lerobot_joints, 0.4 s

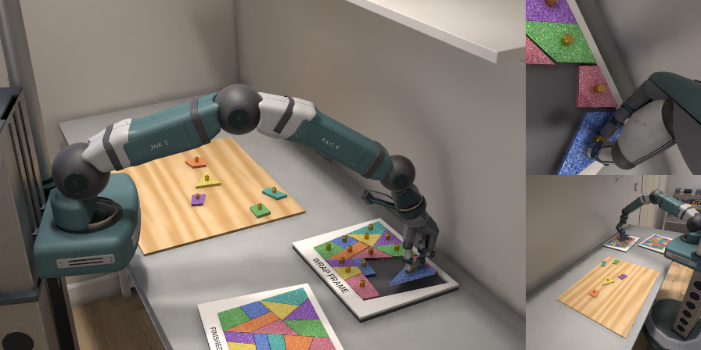R joints 4 64 59 34 -39, 755 -53 52, -15 -37 -92, 83 46 -32, 5, tips 20 21 125, 19 42 117, 5 40 64. Torso joints 628. Base. Camera 302 -1335 985, 8 88 -46, 99 -11 -4
{"j1.pos": 3.6, "j2.pos": 64.3, "j3.pos": 58.7, "j4.pos": 34.4, "j5.pos": -39.4, "grip.pos": 5, "thumb_x.pos": 20.3, "thumb_y.pos": 21.3, "thumb_z.pos": 125.4, "index_x.pos": 19.0, "index_y.pos": 42.5, "index_z.pos": 116.7, "middle_x.pos": 5.2, "middle_y.pos": 40.0, "middle_z.pos": 64.2, "t1.pos": 628.0, "forward.pos": 0.0, "left.pos": 0.0, "turn_left.pos": 0.0}

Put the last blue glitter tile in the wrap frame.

{"j1.pos": 3.6, "j2.pos": 65.6, "j3.pos": 57.6, "j4.pos": 33.3, "j5.pos": -41.1, "grip.pos": 0, "thumb_x.pos": 20.8, "thumb_y.pos": 27.2, "thumb_z.pos": 124.5, "index_x.pos": 20.3, "index_y.pos": 38.1, "index_z.pos": 114.2, "middle_x.pos": 5.2, "middle_y.pos": 40.0, "middle_z.pos": 64.2, "t1.pos": 628.0, "forward.pos": 0.0, "left.pos": 0.0, "turn_left.pos": 0.0}
